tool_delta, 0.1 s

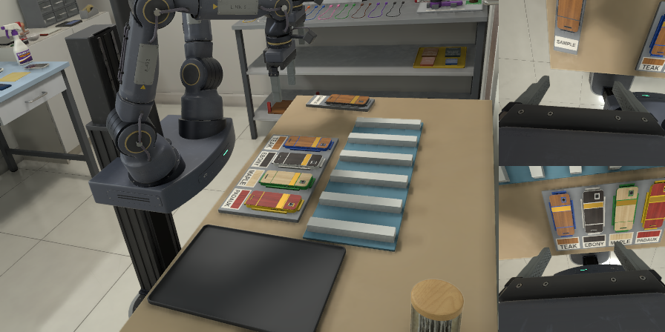R 29 496 1258, 0 100 0, -38 0 -92, 110. L 90 485 1591, 0 100 0, -38 0 -93, 110. Base. Camera 712, -7 50 86, 99 14 0

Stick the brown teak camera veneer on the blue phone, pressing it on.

done
